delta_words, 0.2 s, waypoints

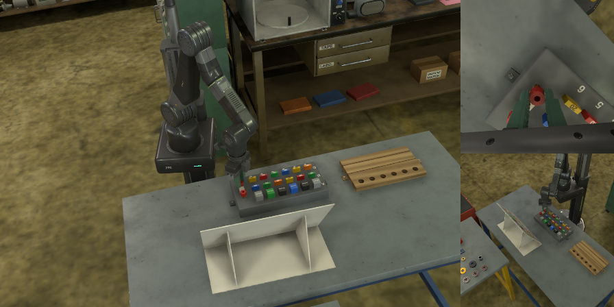R -87 1324 1405, 0 100 0, 53 0 85, 20. Base. Camera 1406, -6 64 76, 100 9 0

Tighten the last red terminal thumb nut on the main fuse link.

R left 1 up 1 tipaway 0 open 10 B500500500
